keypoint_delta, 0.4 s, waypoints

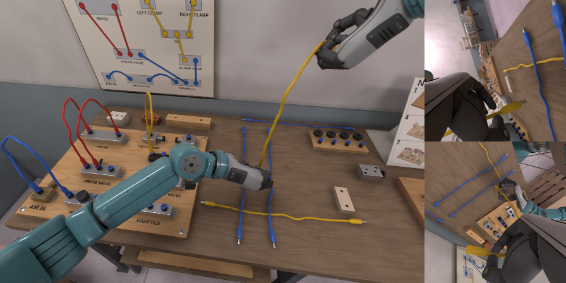R 210 147 407, -28 32 91, -45 79 -41, 0, tips 19 35 106, 19 51 108, 7 45 62. L 126 449 327, 53 53 66, -78 0 62, 5, tips 18 -33 105, 18 -61 106, 7 -43 73. Base. Head -7 46. Camera 584, 0 72 70, 100 0 0

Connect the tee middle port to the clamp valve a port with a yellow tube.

R500500500t502524484i506478481 L504501505504499497497499503t500498501i500504502m500500501 B500500500
